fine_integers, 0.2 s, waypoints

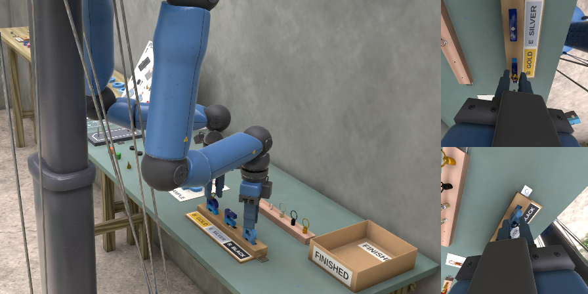R 320 -147 83, 0 0 -100, -77 -64 0, 22. L 323 32 83, 0 0 -100, -97 23 0, 22. Base. Camera -550 -1223 860, 53 75 -38, 83 -56 5
31971,-14732,8267,28402,-13375,7,2208,32330,3197,8258,-19550,24588,-8,2208,0,0,0

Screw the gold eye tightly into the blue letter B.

31894,-14685,8245,30657,-6769,12,2208,32321,3193,8258,-24440,19734,-6,2208,-4,-5,1
